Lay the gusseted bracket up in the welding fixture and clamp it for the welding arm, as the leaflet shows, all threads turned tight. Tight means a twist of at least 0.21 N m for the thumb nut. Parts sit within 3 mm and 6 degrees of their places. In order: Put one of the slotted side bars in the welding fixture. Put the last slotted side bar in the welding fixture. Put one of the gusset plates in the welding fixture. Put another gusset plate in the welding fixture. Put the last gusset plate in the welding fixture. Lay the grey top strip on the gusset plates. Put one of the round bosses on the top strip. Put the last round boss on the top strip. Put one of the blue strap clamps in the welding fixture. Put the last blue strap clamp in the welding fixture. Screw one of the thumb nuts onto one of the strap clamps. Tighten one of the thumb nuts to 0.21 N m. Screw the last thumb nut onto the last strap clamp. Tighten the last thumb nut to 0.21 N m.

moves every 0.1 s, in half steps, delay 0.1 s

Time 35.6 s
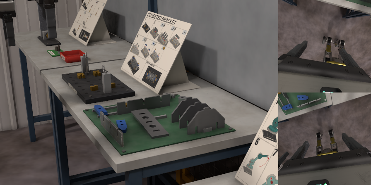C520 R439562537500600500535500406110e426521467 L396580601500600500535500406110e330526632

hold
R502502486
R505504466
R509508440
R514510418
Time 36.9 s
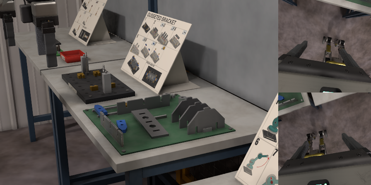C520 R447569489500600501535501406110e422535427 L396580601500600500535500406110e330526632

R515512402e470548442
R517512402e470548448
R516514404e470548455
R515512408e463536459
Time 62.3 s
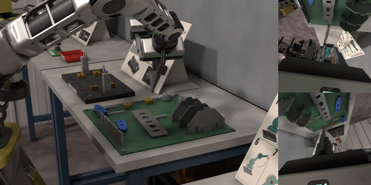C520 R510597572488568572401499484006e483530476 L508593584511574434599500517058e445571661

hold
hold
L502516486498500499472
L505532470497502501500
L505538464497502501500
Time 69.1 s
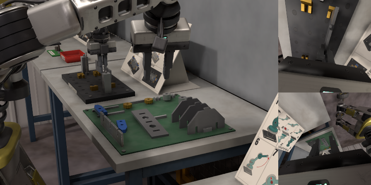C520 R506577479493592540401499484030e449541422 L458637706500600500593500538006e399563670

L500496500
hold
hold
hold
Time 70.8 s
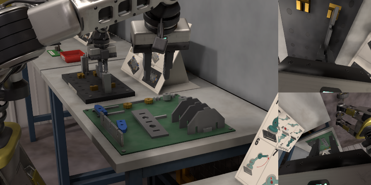C520 R506577479493592540401499484030e449541422 L458643707500600500593500538006e401564670

hold
hold
hold
L500498500500500500524
hold
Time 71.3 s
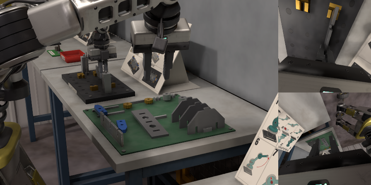C520 R506577479493592540401499484030e449541422 L458643706500600500593500538007e401564670

hold
hold
L500486500
L500462500
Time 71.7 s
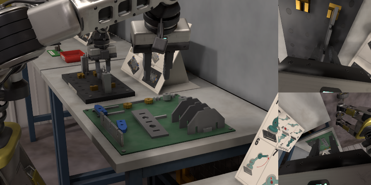C520 R506577479493592540401499484030e449541422 L458643707500600500593500538030e401564670

L499436496
L499412489
L503406472
L507418446
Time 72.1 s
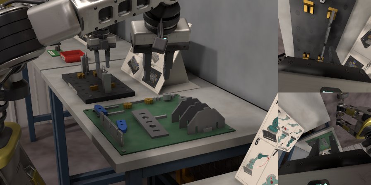C520 R506577479493592540401499484030e449541422 L458627705500600500592500538030e395561669

L509440421
L510462404e477498495
L513484395
L513500393
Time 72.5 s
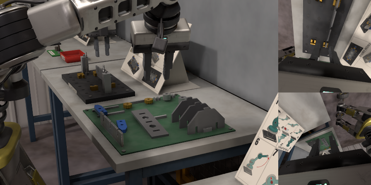C520 R506577479493592540401499484030e449541422 L460615686500600501593500538030e390559668

L512510390
L512514390
L512516390
L512516390
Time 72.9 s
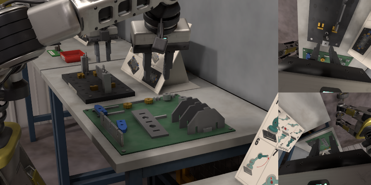C520 R506577479493592540401499484030e449541422 L463617662500600501592500538030e392559668

L512514390
L513514393
L513514393
L511514392
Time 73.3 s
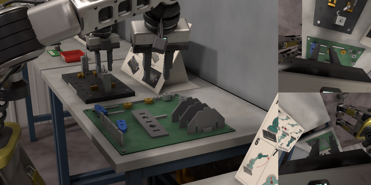C520 R506577479493592540401499484030e449541422 L466620638500600500593500538030e403563670

L511514392
L511514392
L513514393e608538484
L513514395e615534470
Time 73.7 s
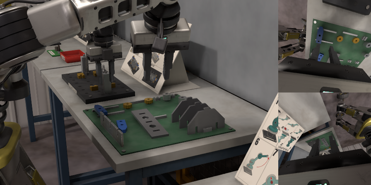C520 R506577479493592540401499484030e449541422 L468623614500600500593500538030e425572668

L513514395e617536457
L511514392e618536441
L511514392
L511514392
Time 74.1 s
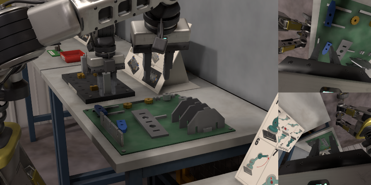C520 R506577479493592540401499484030e449541422 L471626590500600500593500538030e451580656

L510520409
L507528437
L502530467
L502522488
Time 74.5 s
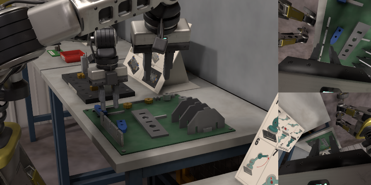C520 R506577479493592540401499484030e449541422 L473630574499600500593500538030e463585644

L501512498
L500504500
hold
hold
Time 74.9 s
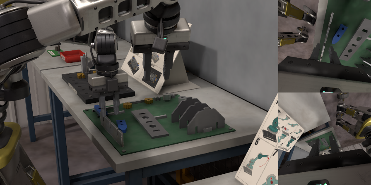C520 R506577479493592540401499484030e449542422 L473634572500600500593500538030e463587643

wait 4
L500502500
hold
hold
hold
L500520500
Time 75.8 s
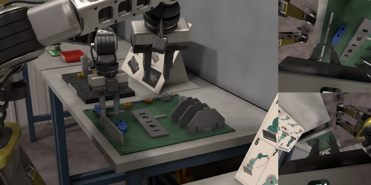C520 R506577479493592540401499484030e449542422 L473634572500600500593500538030e463587643

L501542498
L500550500
L500548500
L500536500
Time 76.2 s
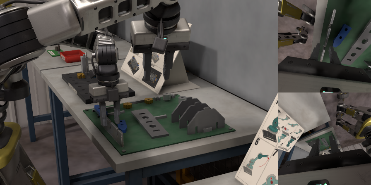C520 R506577479493592540401499484030e449542422 L473643572500600500593500538030e462590643

L500522500
hold
L500502500
hold
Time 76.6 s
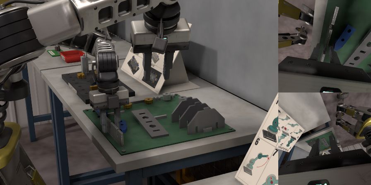C520 R506577479493592540401499484030e449542422 L473647572500600500593500538030e460593643

hold
L500500500500500500470
hold
hold
hold
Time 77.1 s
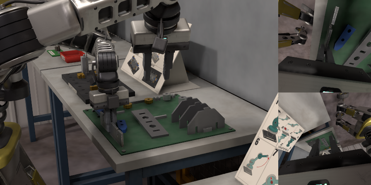C520 R506577479493592540401499484030e449542422 L473647572500600500592500538006e460593643

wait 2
L499476502
L497454510
L491452541
L483462574
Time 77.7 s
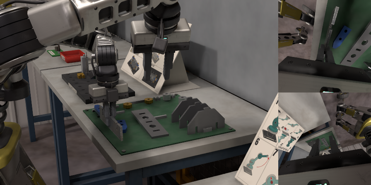C520 R506577479493591540401499484030e449542422 L472640576500600500593500538006e458589647

L476476595
L475488599
L474492601
L474492601
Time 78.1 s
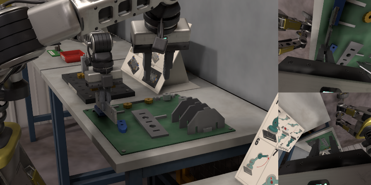C520 R506577479493591540401499484030e449542422 L467636598500600499593500538006e437580664

L474494601
L474494601
L474494601
L476492601
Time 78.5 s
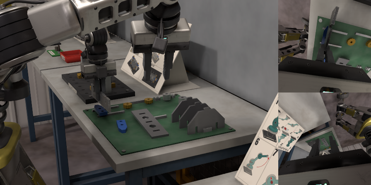C520 R506577479493591540401499484030e449542422 L461635621500600499593500538006e410568670

L475492603502500501500
L473492603e412460487
L474492601
L476492601
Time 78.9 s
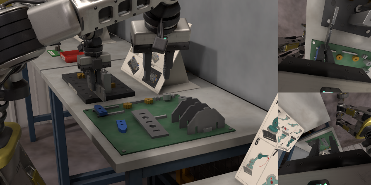C520 R506577479493592540401499484030e449541422 L455634643500600500593500538006e391558668

L474494601
L474492601
L474492601
L476492601e478498491
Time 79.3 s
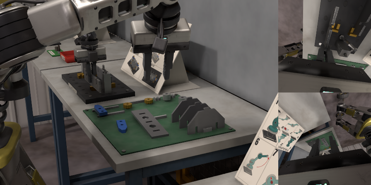C520 R506577479493592540401499484030e449541422 L450633663500600500593500538006e383554665

L476494601
L474494601
L474494601
L476496593
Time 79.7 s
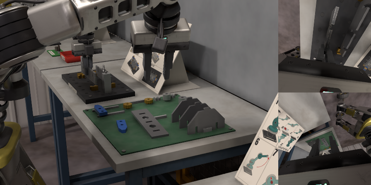C520 R506577479493592540401499484030e449541422 L444632689500600500593500538006e381554664

L482510570
L491522541
L496520518
L499512504
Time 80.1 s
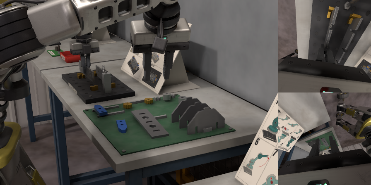C520 R506577479493592540401499484030e449541422 L441636700500600500593500538006e383555665

L501504498
hold
hold
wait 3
L500498500
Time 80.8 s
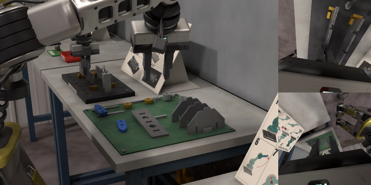C520 R506577479493592540401499484030e449541422 L441637700500600500593500538006e384555665

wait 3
L500498500
L502500501e498506499
L502504501e498508499
L500506500
L498506499
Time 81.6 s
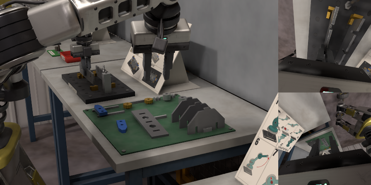C520 R506577479493592540401499484030e449542422 L442638700500600500593500538006e384557665

L498508499
L500508500
L500508500
L500508500498500499500
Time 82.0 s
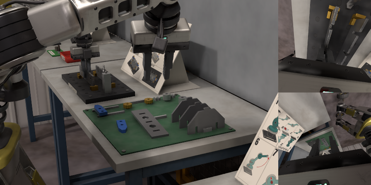C520 R506577479493592540401499484030e449542422 L441640700500600500593500538006e385557666

L500508500
L500508500
L500508500
L500504500
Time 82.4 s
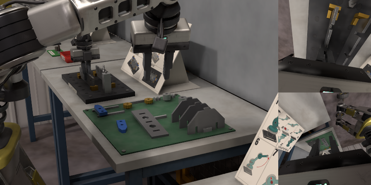C520 R506577479493592540401499484030e449542422 L441642700500600499593500538006e385557666

hold
hold
L500502500500500500524
hold
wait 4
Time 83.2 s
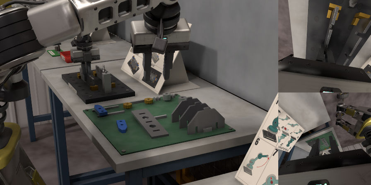C520 R506577479493592540401499484030e449542422 L441643700500600500593500538006e386557666

L500502500
hold
L500486500
L500462500
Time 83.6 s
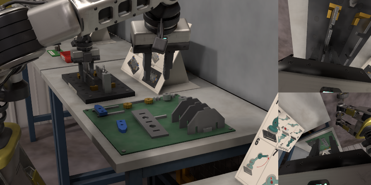C520 R506577479493592540401499484030e449542422 L441643700500600500593500538030e386557666

L503436497
L509412490500496500500
L523408474500488500500e485492493
L542422453500478500500e500500500
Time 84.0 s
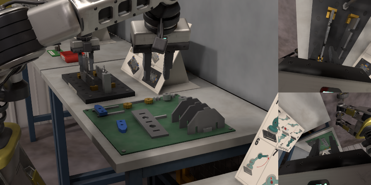C520 R506577479493592540401499484030e449542422 L443630699500600500592500539030e382555664

L560444437500472500500e518504508
L569468428499468502500e535512515
L575484423500464500500e544520518
L576494419498464499500
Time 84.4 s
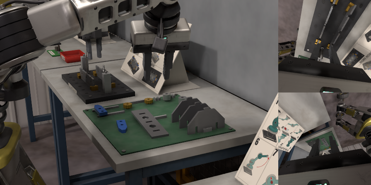C520 R506577479493592540401499484030e449541422 L456616684500600500580500560030e388557667

L574502419498464499500
L576504421500464500500
L576504421500464500500
L574506419500464500500
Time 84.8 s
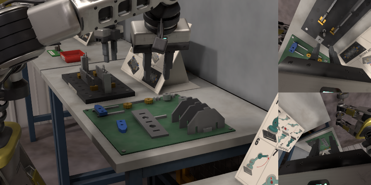C520 R506577479493592540401499484030e449541422 L473616666500600500561500579030e404563670

L574506421500464500500
L576504421498464499500
L576504421498464499500
L576504421501464498500
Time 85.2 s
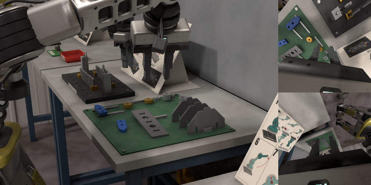C520 R506577479493592540401499484030e449541422 L490617648499600500537501593030e425571669

L576504421501464498500
L576504421500464500500
L576506421500464500500
L574506421500464500500
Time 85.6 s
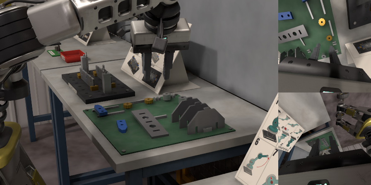C520 R506577479493592540401499484030e449541422 L505618633500600500514500599030e441576663

L574504421501464498500
L576504421501464498500
L574506421500464500500
L574506421500466500500
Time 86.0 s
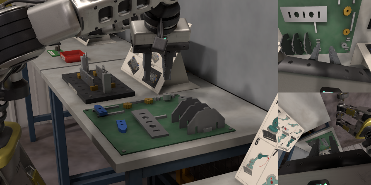C520 R506577479493592540401499484030e449541422 L524620613499600500482500598030e464579645

L564512432501470498500
L544522453501478498500
L525528474499488497500
L511522491
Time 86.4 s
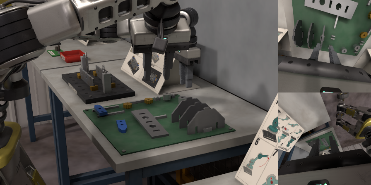C520 R506577479493592540401499484030e449541422 L536623600499600500463500593030e473580632

L503512499
hold
hold
hold
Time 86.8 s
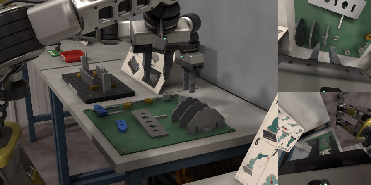C520 R506577479493592540401499484030e449541422 L536625599500600500462500593030e473580632

hold
hold
L501522503
L501542503
L500552500
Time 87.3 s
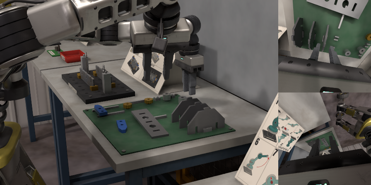C520 R506577479493592540401499484030e449541422 L537630599500600500462500593030e473582632

L500550500
L500538500
L500522500
L500508500
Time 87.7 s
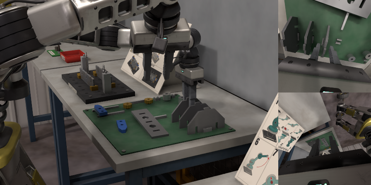C520 R506577479493592540401499484030e449541422 L537638599500600500463500593030e472586631

hold
L500500500
hold
L500500500500500500470
hold
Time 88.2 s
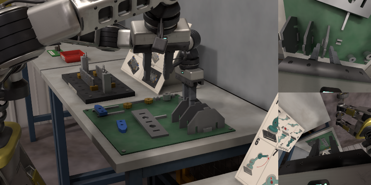C520 R506577479493592540401499484030e449541422 L537639599500600500463500593018e472586631

hold
hold
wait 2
L499478502
L496452505
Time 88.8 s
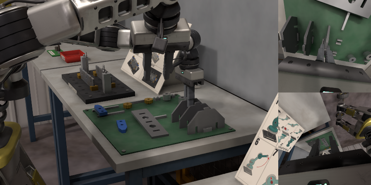C520 R506577479493592540401499484030e449541422 L537639599500600500462500593006e472586631

L482430524
L465426543
L453438563
L443454574
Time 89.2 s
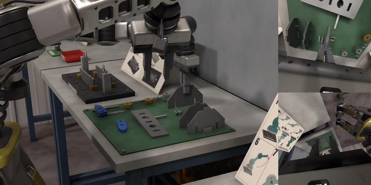C520 R506577479493592540401499484030e449541422 L533626604500600500463500593006e469581638

L437468579
L434476582
L434478582
L436478582
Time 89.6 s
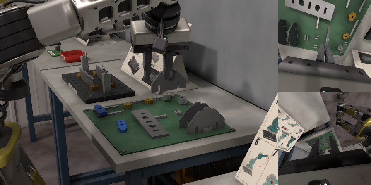C520 R506577479493591540401499484030e449541422 L517618624501600500463501593006e451578656

L436480582
L436480582
L436478580
L436478580
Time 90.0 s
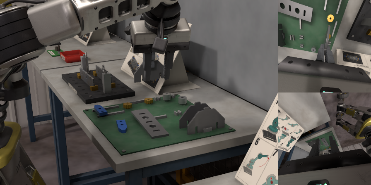C520 R506577479493591540401499484030e449541422 L503614642501600499463501593006e434574666

L436478582
L436478582
L436478580
L436478580
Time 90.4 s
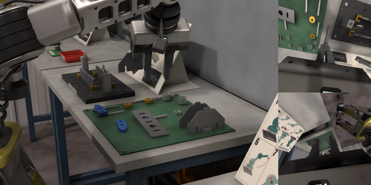C520 R506577479493592540401499484030e449541422 L491610658500600499463501593006e421569670

L436480580
L436480580
L436478582
L436478582e453484495
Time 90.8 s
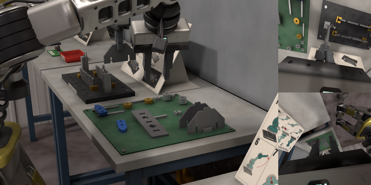C520 R506577479493592540401499484030e449541422 L475605679500600499463501593006e402562670

L436478580e459494495
L436480580e468492494
L436486582
L436496580
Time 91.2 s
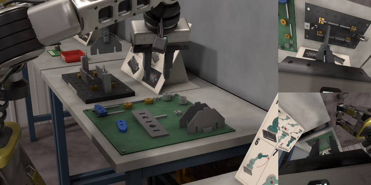C520 R506577479493592540401499484030e449541422 L462601695501600499463501593006e396560669

L437512579
L441532573
L454558559
L468576542
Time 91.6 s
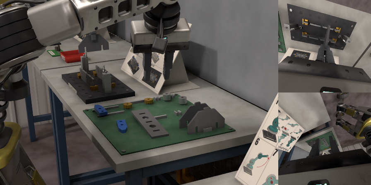C520 R506577479493592540401499484030e449542422 L447606714501600499463501593006e392558668

L483570522
L494552506
L500532500
L500516500
